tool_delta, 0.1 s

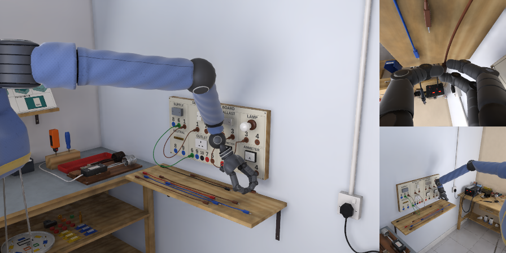R 258 680 1597, 54 80 -25, 66 -22 71, 0, tips 0 -10 158, 15 16 162, -15 2 158. Base. Camera 1577, 0 24 97, 100 1 0

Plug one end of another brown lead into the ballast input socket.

R485489483494505491500t500511492i500487493m500495496
